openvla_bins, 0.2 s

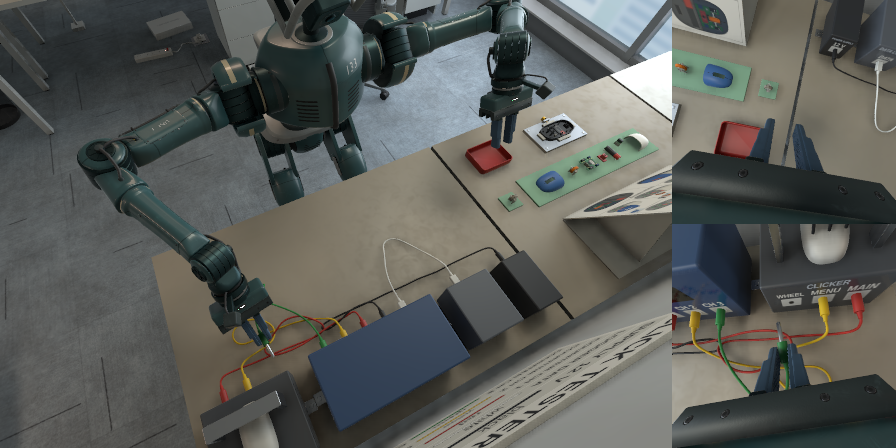R -159 239 727, 32 81 48, -83 49 -27, 13. L 409 -206 840, 19 78 60, -90 39 -21, 27. Base. Camera 813, 0 -49 -87

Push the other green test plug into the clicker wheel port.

127 145 132 129 140 147 0 128 128 128 128 128 128 62 128 128 128
